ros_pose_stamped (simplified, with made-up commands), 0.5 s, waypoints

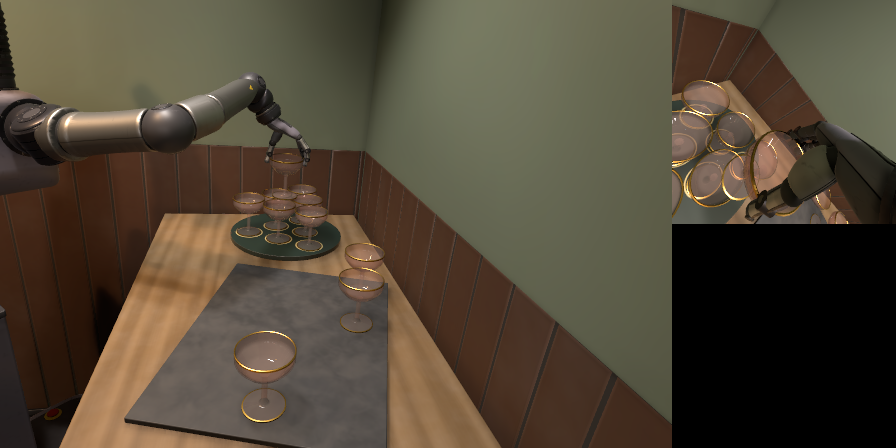R 528 -394 248, -1 2 -100, 75 -66 -2, 81, tips 12 -11 103, 18 90 104, 4 85 105, -10 84 102. Base. Camera -300 -1131 525, 77 52 -37, 59 -80 8
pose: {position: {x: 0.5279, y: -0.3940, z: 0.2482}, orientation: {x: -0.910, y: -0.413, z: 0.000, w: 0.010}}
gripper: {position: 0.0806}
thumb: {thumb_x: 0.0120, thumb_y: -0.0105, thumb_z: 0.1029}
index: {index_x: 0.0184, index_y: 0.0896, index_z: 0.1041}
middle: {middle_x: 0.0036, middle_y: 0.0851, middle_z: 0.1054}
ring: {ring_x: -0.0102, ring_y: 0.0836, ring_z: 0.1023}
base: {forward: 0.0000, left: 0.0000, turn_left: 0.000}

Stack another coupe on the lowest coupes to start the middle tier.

pose: {position: {x: 0.6371, y: -0.3356, z: 0.2449}, orientation: {x: -0.926, y: -0.378, z: -0.002, w: 0.010}}
gripper: {position: 0.0699}
thumb: {thumb_x: 0.0090, thumb_y: 0.0113, thumb_z: 0.1048}
index: {index_x: 0.0167, index_y: 0.0711, index_z: 0.1081}
middle: {middle_x: 0.0043, middle_y: 0.0696, middle_z: 0.1052}
ring: {ring_x: -0.0094, ring_y: 0.0758, ring_z: 0.1032}
base: {forward: 0.0001, left: 0.0000, turn_left: 0.000}
